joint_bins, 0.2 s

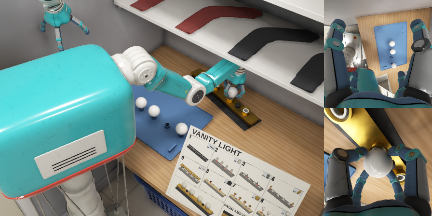R joints 1 40 81 64 6 -106 87, 68 -781 89, 1 4 -100, -98 -19 -1, 53, tips 0 -33 123, 33 0 123, 0 33 123, -33 0 123. L joints 153 20 -94 94 133 -59 -117, 272 -141 510, 32 -19 -93, 78 -50 37, 126, tips 0 73 123, 73 0 123, 0 -73 123, -73 0 123. Torso joints 605. Base. Camera -698 70 1157, 58 -36 -73, -51 -86 2

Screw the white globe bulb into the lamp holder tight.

116 131 113 127 151 130 60 107 128 128 128 128 128 128 128 128 128 128 128 128 128 128 128 128 128 128 128 255 128 128 128 128 128 128 128 128 128 128 128 128 128 128 128 128
